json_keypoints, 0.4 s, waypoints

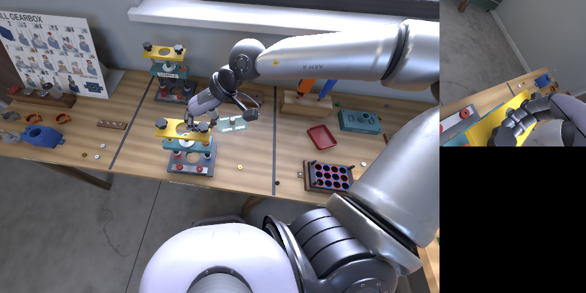R 374 10 230, 0 0 -100, -2 100 0, 26, tips 12 20 104, 20 59 105, 5 58 105, -8 36 47. Base. Head -6 63. Camera 113 -8 614, 45 -4 -89, -10 -99 0
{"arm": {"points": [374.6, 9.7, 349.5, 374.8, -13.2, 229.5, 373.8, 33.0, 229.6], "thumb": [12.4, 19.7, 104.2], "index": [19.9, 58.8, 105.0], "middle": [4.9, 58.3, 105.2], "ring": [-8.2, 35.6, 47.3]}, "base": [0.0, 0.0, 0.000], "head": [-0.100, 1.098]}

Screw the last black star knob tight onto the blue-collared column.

{"arm": {"points": [374.4, 10.5, 349.2, 374.9, -15.4, 229.2, 374.0, 37.1, 229.3], "thumb": [12.2, 16.1, 104.4], "index": [19.9, 63.0, 105.2], "middle": [4.9, 62.3, 105.4], "ring": [-8.2, 33.9, 48.9]}, "base": [-0.1, -0.6, 0.000], "head": [-0.099, 1.096]}
